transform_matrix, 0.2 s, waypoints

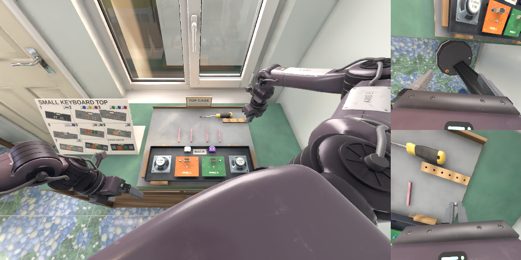R 407 -545 99, 1 -1 -100, -12 -99 1, 8. L 329 122 175, -26 -25 -93, -46 -82 35, 110. Base. Head -30 55. Camera 117 -38 732, 49 -29 -82, -50 -87 0
right matrix: 0.992 -0.124 0.009 0.407 -0.124 -0.992 -0.006 -0.545 0.010 0.005 -1.000 0.099; gripper: 0.008
left matrix: 0.852 -0.456 -0.258 0.329 -0.515 -0.819 -0.254 0.122 -0.095 0.349 -0.932 0.175; gripper: 0.110
base: 0.000 0.000 0.000
head: -0.524 0.960

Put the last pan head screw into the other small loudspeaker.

right matrix: 0.987 0.162 0.001 0.373 0.162 -0.987 0.001 -0.516 0.001 -0.001 -1.000 0.109; gripper: 0.000
left matrix: 0.852 -0.456 -0.258 0.329 -0.515 -0.818 -0.255 0.122 -0.095 0.350 -0.932 0.175
